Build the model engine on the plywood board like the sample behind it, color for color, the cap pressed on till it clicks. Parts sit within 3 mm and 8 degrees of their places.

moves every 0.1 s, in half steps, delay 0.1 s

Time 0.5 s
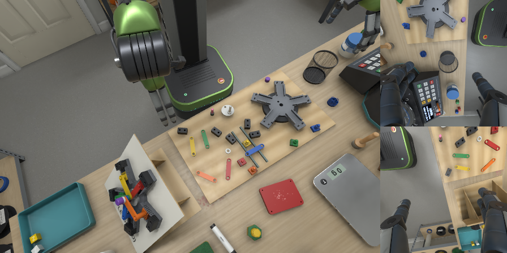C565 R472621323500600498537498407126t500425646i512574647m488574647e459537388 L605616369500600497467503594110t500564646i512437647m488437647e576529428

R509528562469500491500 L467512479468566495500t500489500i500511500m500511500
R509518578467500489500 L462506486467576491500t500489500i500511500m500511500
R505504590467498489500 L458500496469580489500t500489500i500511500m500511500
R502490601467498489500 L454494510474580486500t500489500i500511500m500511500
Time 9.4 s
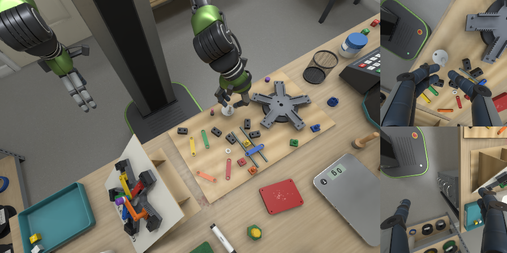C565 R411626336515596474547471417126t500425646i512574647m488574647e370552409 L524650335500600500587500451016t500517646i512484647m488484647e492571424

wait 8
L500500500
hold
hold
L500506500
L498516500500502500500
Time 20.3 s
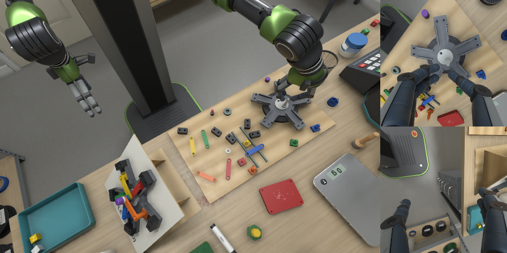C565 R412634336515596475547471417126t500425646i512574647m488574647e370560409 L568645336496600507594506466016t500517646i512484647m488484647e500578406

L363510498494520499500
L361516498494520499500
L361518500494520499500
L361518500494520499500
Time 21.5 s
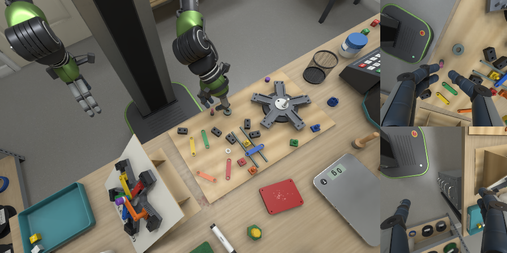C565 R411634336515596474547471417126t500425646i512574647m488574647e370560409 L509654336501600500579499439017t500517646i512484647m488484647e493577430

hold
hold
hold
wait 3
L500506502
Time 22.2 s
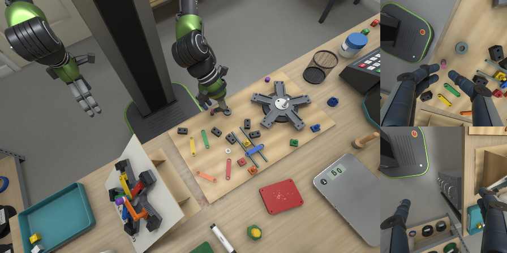C565 R411634336515596474547471417126t500425646i512574647m488574647e370560409 L508657336500600500579500438017t500517646i512484647m488484647e493578429

L500514502
L500524502
L500532502
L500530500
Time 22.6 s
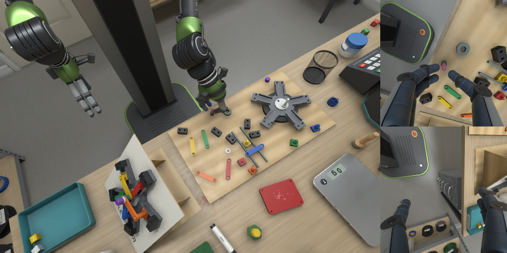C565 R411634336515596474547471417126t500425646i512574647m488574647e370560409 L508659336500600500579500438017t500517646i512484647m488484647e493578429

L500524502
hold
hold
hold
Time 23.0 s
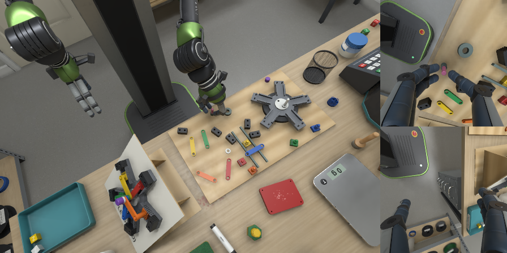C565 R411634336515596475547471417126t500425646i512574647m488574647e370560409 L508663336500600500579500438017t500517646i512484647m488484647e493578428

Lt500495500i500505500m500505500
L500500500i500506500m500506500
Lt500495500i500506500
Lt500494500i500507500m500506500
Lt500495500i500507500m500506500
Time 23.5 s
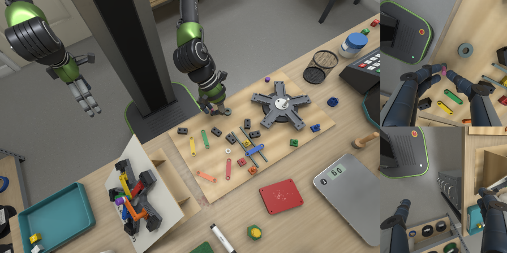C565 R411634336515596474547471417126t500425646i512574647m488574647e370560409 L508663336500600500579500438007t500513646i512489647m488489647e493578428

Lt500494500m500506500
Lt500497499i500504498m500502499
Lt500495497i500505497m500502498
Lt500496497
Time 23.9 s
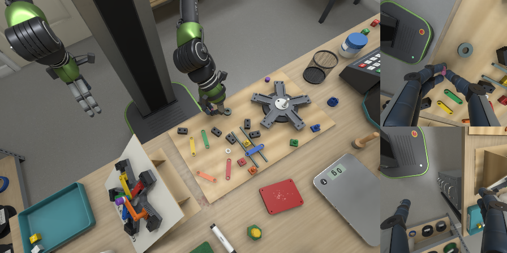C565 R411634336515596474547471417126t500425646i512574647m488574647e370560409 L508663336500600500579500438000t500510647i512491648m488494647e493578428

Li500506497m500500499
hold
hold
L500488500
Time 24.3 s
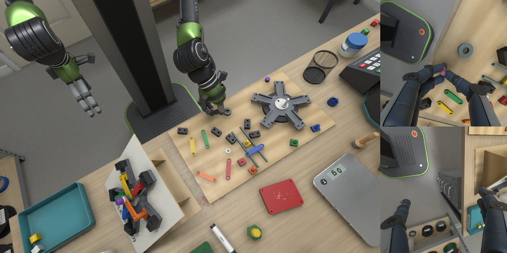C565 R411634336515596475547471417126t500425646i512574647m488574647e370560409 L508663336500600500579500438000t500509645i512491647m488495645e493578428

L502474500
L510450501500496500500
L526432504500492500500
L559430509502480502500
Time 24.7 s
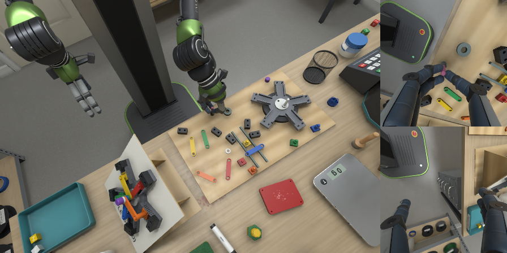C565 R411634336515596475547471417126t500425646i512574647m488574647e370560409 L509660336500600500579500439000t500509645i512491647m488495645e493578429

L595440512502470502500
L621454513503462505500
L633462515503458505500
L637466516504458503500
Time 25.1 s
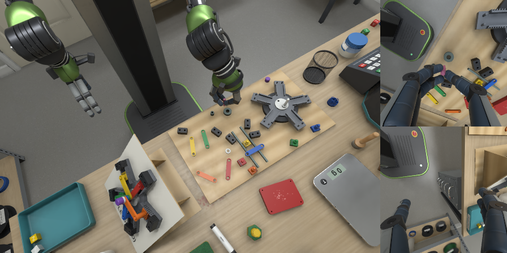C565 R411634336515596474547471417126t500425646i512574647m488574647e370560409 L521649337498600500587502451000t500509645i512491647m488495645e491578429

L639466516504458503500
L639466516506456501500
L639466516506456501500
L635472517506458501500
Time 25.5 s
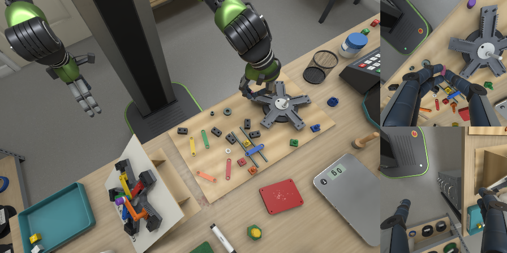C565 R411634336515596474547471417126t500425646i512574647m488574647e370560409 L544644340495600501596505473000t500509645i512491647m488495645e491578420

L627480516506462501500
L599508512504470501500
L568538508502478500500
L534564505
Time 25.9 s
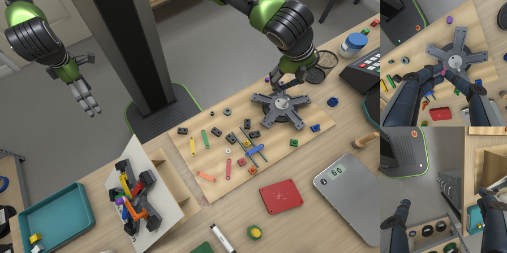C565 R411634336515596475547471417126t500425646i512574647m488574647e370560409 L565640342493600503600507495000t500509645i512491647m488495645e498578409

L514574502
L504566503
L500550502
L500528500
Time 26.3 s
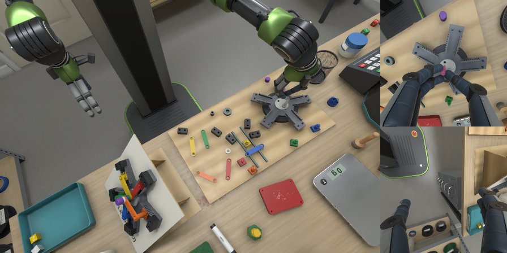C565 R411634336515596475547471417126t500425646i512574647m488574647e370560409 L569652343493600503600507500000t500509645i512491647m488495645e501578406

hold
hold
L498500502
Lt500498499
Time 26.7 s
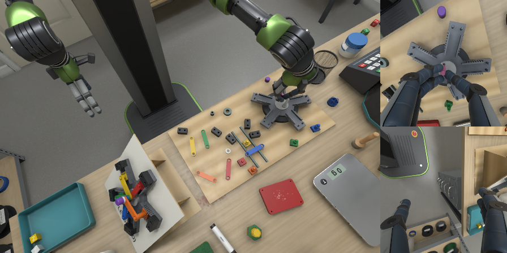C565 R411634336515596475547471417126t500425646i512574647m488574647e370560409 L569655343493600503600507500000t500509645i512491647m488495645e501578405

hold
hold
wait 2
L500502502
L500504502502500500500
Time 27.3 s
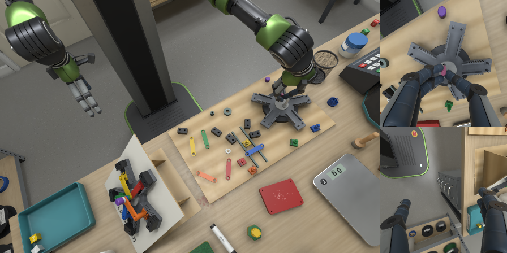C565 R411634336515596475547471417126t500425646i512574647m488574647e370560409 L569655343493600503600507500000t500510645i512491647m488495645e501578405

L500508502
L500510500
hold
L500506500
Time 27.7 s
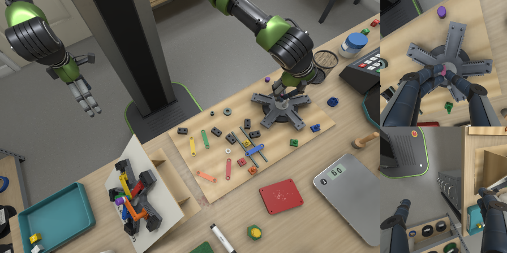C565 R411634336515596475547471417126t500425646i512574647m488574647e370560409 L569657343493600504600507500000t500510645i512491647m488495645e502578405

hold
L500504502
L500504502
L500508502
